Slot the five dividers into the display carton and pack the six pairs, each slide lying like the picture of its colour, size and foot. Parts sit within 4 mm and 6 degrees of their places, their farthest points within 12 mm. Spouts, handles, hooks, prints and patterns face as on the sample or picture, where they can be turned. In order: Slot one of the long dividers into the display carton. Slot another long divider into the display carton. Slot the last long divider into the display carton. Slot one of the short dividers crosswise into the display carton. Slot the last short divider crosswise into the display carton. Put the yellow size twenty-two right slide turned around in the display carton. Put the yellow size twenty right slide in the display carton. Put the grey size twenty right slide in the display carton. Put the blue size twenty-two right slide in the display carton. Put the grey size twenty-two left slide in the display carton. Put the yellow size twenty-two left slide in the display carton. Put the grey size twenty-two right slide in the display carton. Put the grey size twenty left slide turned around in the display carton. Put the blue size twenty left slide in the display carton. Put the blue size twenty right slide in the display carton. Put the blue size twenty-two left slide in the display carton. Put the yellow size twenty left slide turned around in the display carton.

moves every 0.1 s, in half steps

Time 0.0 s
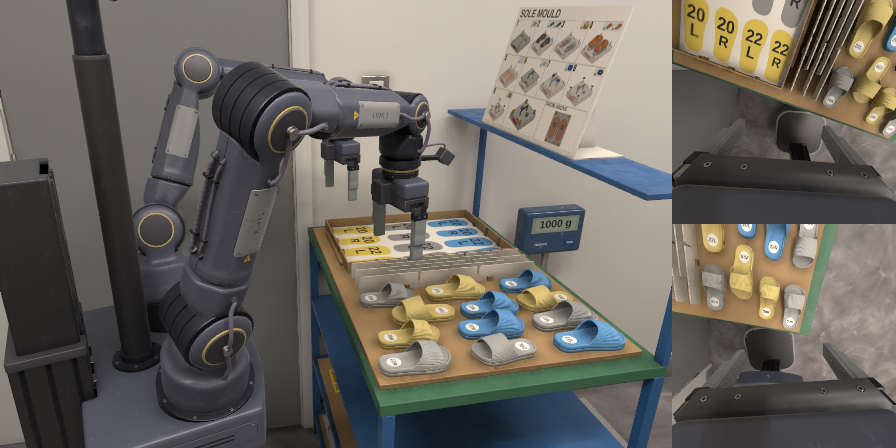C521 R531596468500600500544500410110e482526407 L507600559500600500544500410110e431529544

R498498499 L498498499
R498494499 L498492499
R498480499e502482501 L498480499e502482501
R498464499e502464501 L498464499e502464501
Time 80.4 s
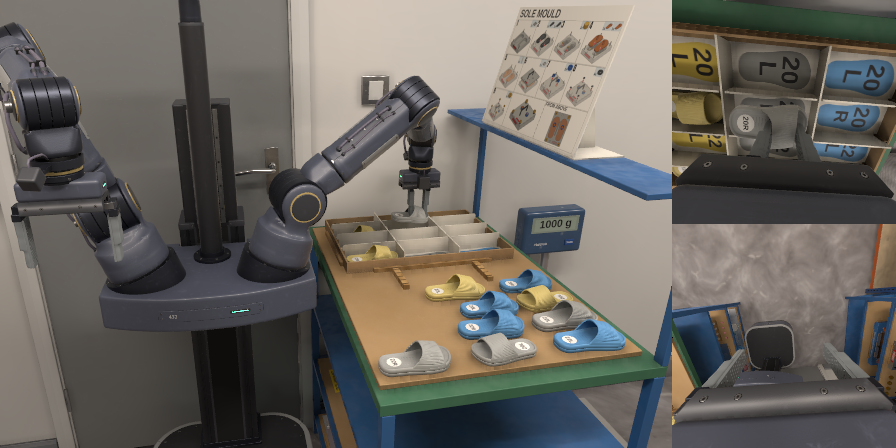C521 R407586432500600500402500482110e362516495 L565638625500600500598500519031e548546556

hold
hold
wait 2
L500506500500496493500
L500514500501492487500
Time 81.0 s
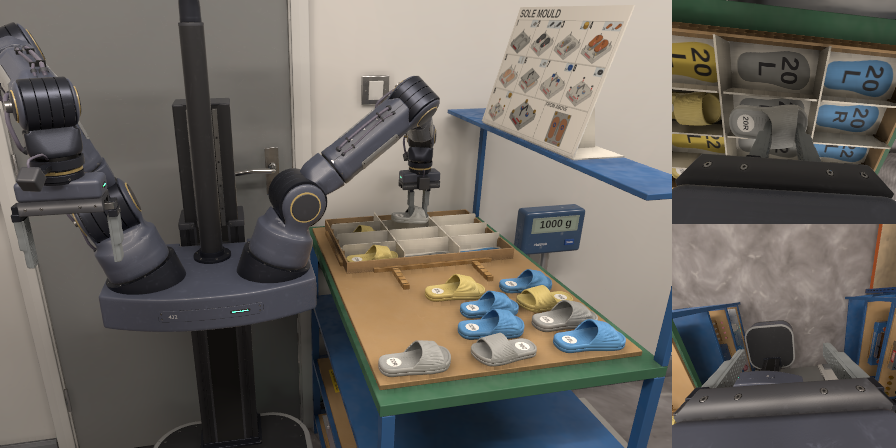C521 R407586432500600500402500482110e362516495 L565639625502600500598498520031e548546557

L500532500502492489500
L498546499
L498552499
L497542501500500500517
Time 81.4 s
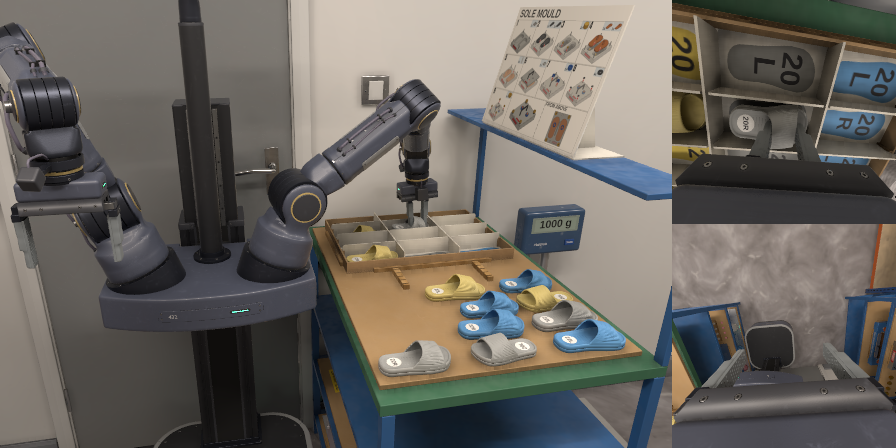C521 R407586432500600500402500482110e362516495 L565648625506600501597494524031e549549558

L497524501
hold
hold
hold
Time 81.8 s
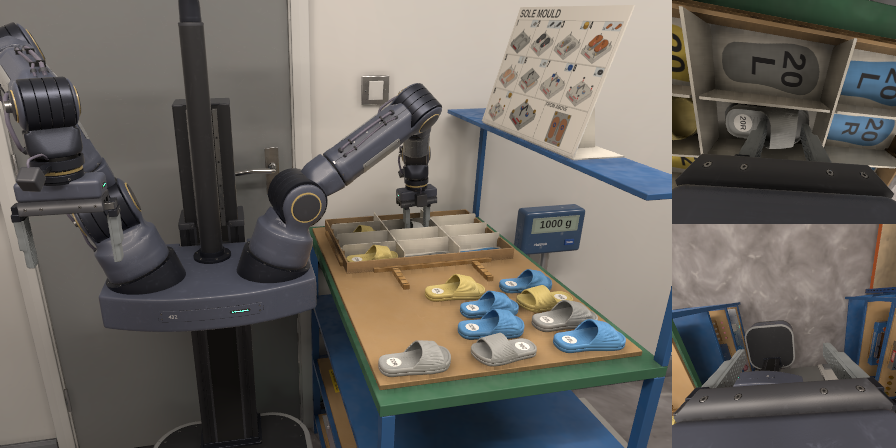C521 R407586432500600500402500482110e362516495 L565651625506600501597494524048e550550559

hold
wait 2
L498476499
L499456497500500500507
L502442485
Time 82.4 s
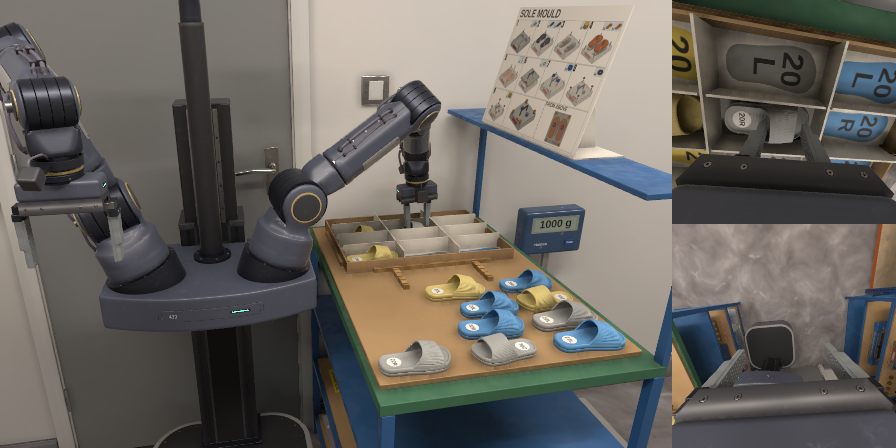C521 R407586432500600500402500482110e362516495 L565647624506600501597494524048e549548558

L505444465
L510456435
L518470405499502502500
L521484392
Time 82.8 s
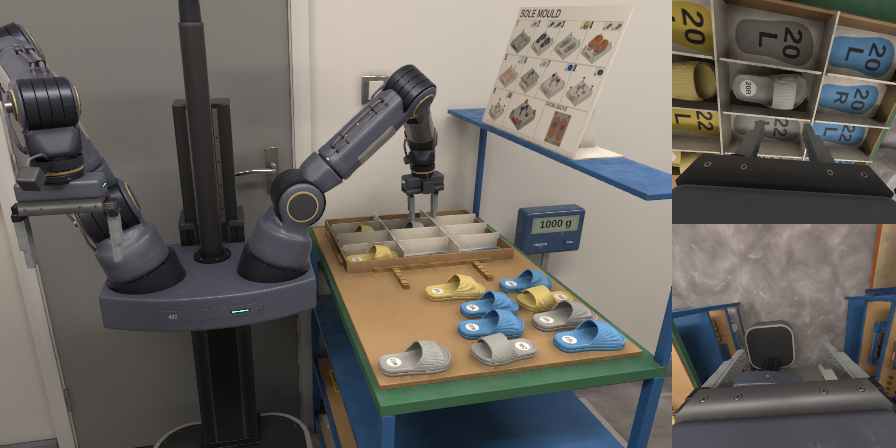C521 R407586432500600500402500482110e362516495 L568637611506600501597494523055e544538548

L523492389499502502500
L520496390499502502500
L522498386499502502500
L522500391499502502500
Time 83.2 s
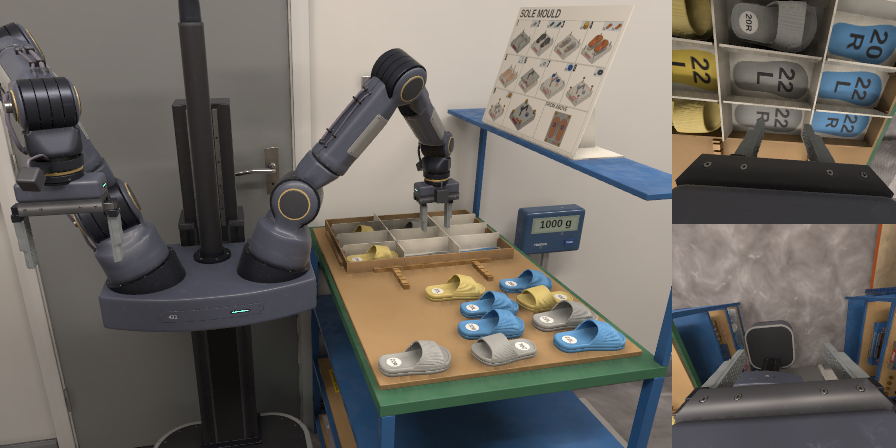C521 R407586432500600500402500482110e362516495 L573636587505600501598495522055e536529536

L522500391499502502500
L522500386499504502500
L522500386499504502500
L523500389499502502500e480488480
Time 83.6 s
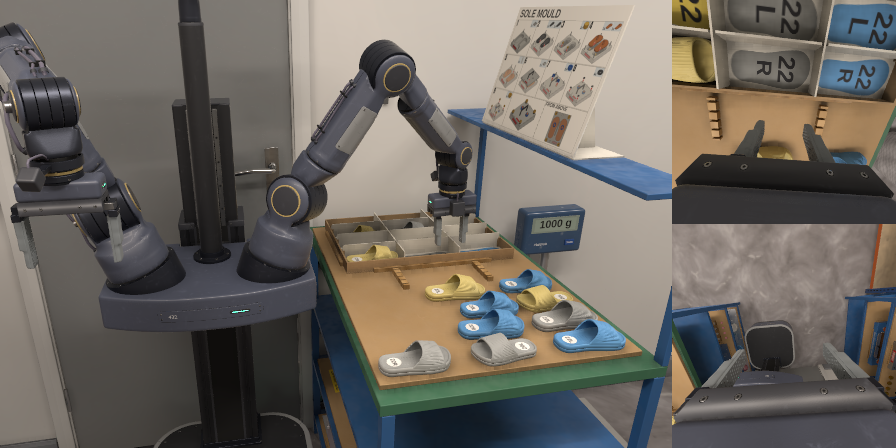C521 R407586432500600500402500482110e362516495 L577637567503600500598497519055e529525530

L520500390499502502500
L521500388499502502500
L522500391499502502500
L523500389499504502500
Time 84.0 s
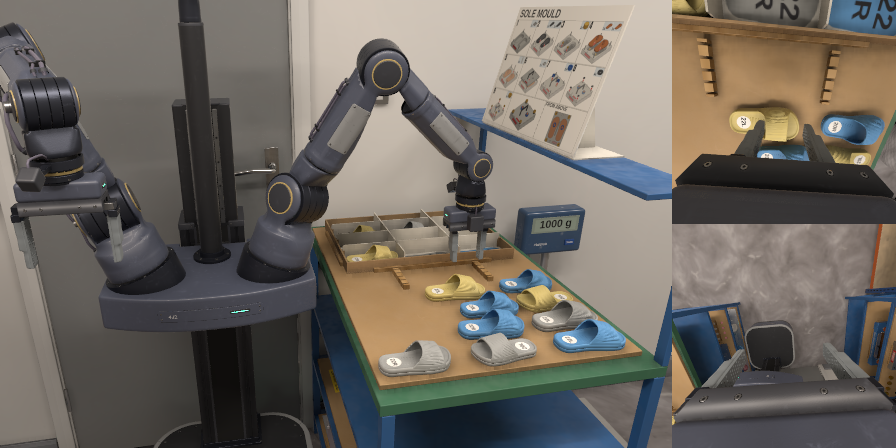C521 R407586432500600500402500482110e362516495 L583637540502600500598498518055e527524524

L522500391499504502500
L520500390499502502500
L521502388499502502500
L523504389
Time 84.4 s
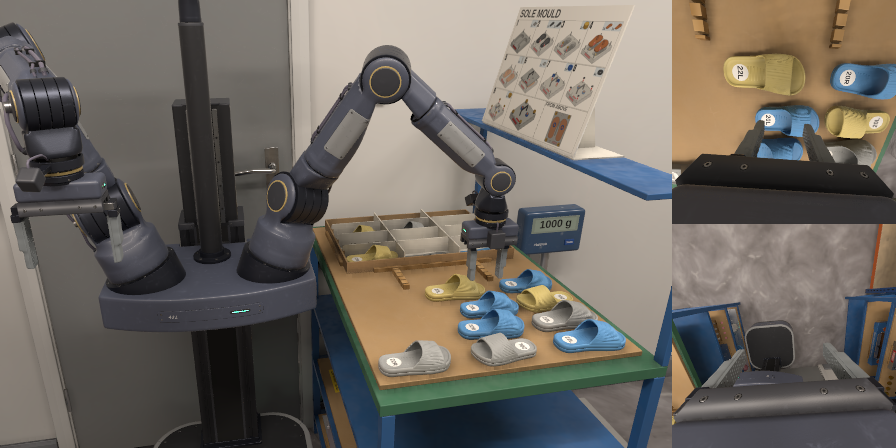C521 R407586432500600500402500482110e362516495 L588637516500600500599500516055e529527514

L520508397
L516510418
L511512441
L505512465497502501500
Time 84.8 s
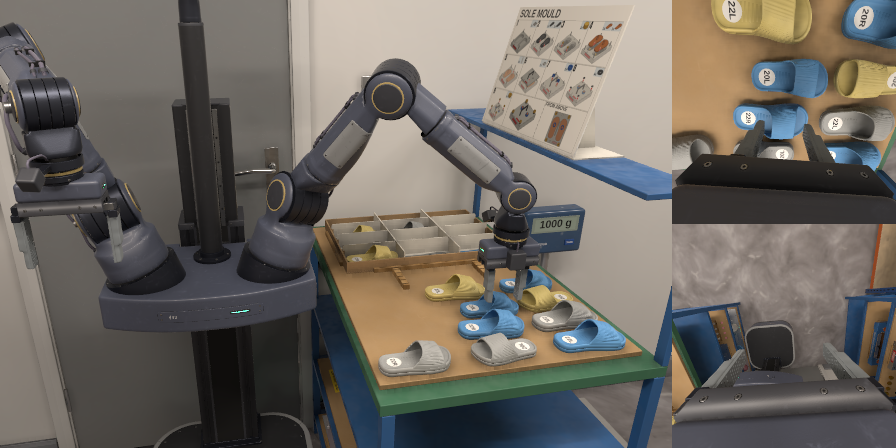C521 R407586432500600500402500482110e362516495 L592640497500600500599500515055e531533504

L502510485
L501504498500500500500
hold
L497498501
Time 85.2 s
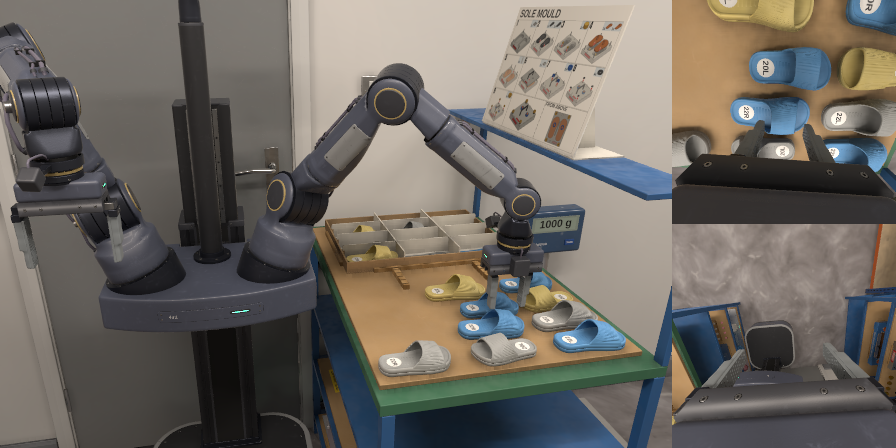C521 R407586432500600500402500482110e362516495 L592642495500600500599500515055e532534503

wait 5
L498498503
hold
hold
hold
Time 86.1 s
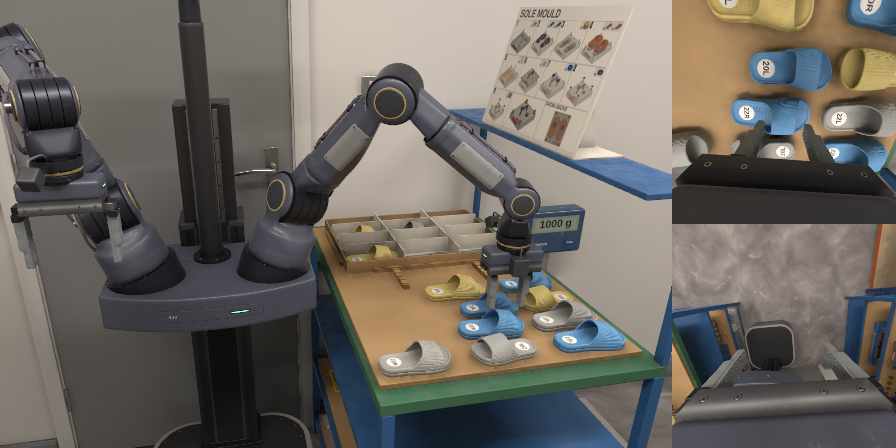C521 R407586432500600500402500482110e362516495 L592642495500600500599500515055e532534503

L498518503
L500538504
L500546504
L498540503498500499479
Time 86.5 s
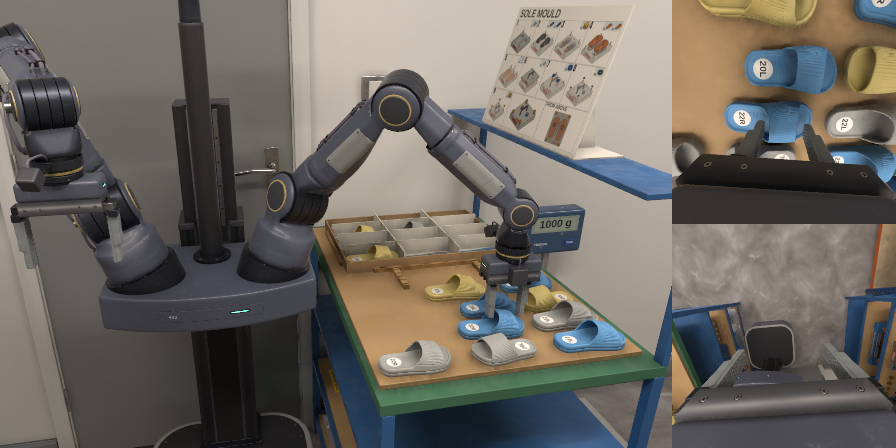C521 R407586432500600500402500482110e362516495 L593648496500600500599500515055e534537501

L496524502
hold
hold
hold
